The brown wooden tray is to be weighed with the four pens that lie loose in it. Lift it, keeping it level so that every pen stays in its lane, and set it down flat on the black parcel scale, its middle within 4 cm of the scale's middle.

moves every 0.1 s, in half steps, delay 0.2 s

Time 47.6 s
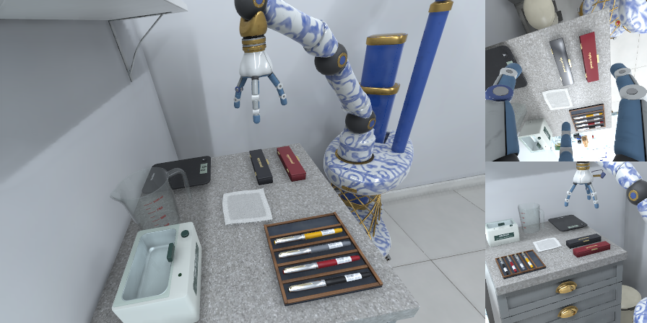C533 R505559406500600500580500439142t500418647i571541647m429541647e565538442

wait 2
Re507486503
Re514472508
R500500500e517464511
Re520458511
Re520454511
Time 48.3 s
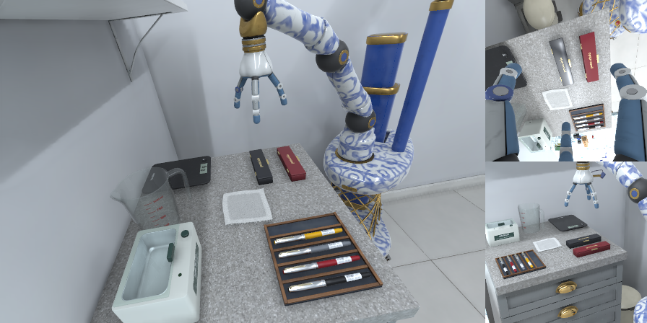C533 R505559406501600500580500439142t500418647i571541647m429541647e567533443

R500500500e520450511
Re517448511
Re515448510
Re514450508
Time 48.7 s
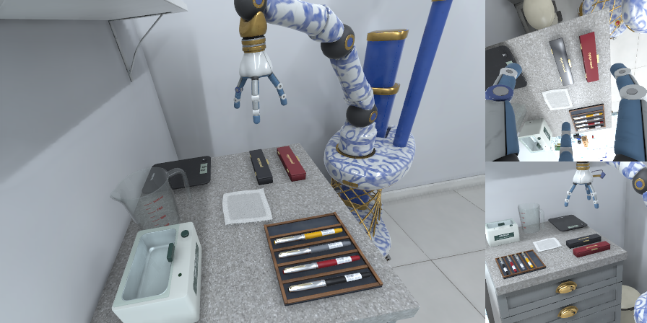C533 R505559406501600500580500439142t500418647i571541647m429541647e571522445

Re512452507
Re509456505
R501498498e507460503
Re506466502
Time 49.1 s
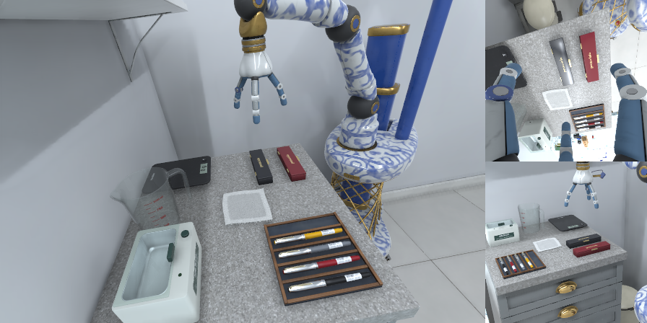C533 R505559406501600500579500439142t500418647i571541647m429541647e574512447

R500498500e503472503
Re502480501
hold
hold
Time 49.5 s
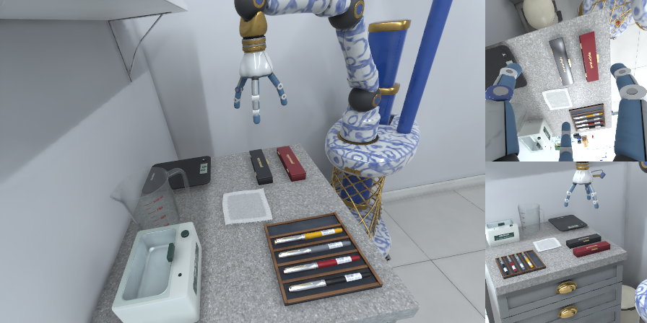C533 R505559406501600500579500439142t500418647i571541647m429541647e575506447

hold
hold
R501502493500502500500t500502500i499499500m501499500
R504508485500506500500t500507500i494497500m506497500
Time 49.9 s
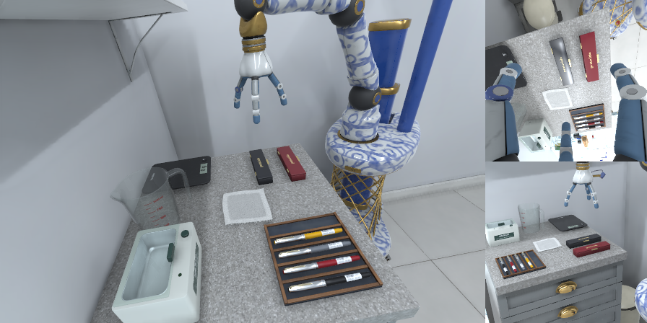C533 R505559406501600500579500439142t500418647i571541647m429541647e575506447

R508516471500512500500t500510500i492496500m508496500
R514522457500516500500t500506502i492495503m508495503
R519532441502522501500t500499500i500500499m500500499
R521538429500530503500t500500499i498499499m502499499
